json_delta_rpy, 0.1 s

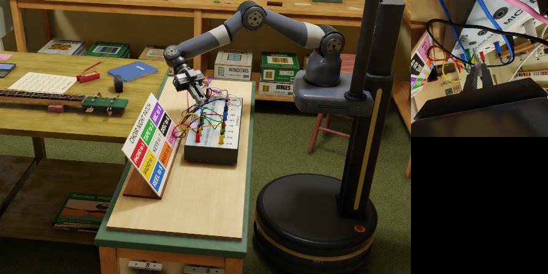R 540 385 146, -56 69 -46, -77 -63 0, 13. Base. Camera 362 2149 998, 8 -87 -49, -99 -10 2

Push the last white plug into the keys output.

{"arm": {"position": {"x": 3.0, "y": -5.2, "z": -2.8}, "grip": 0.00}}
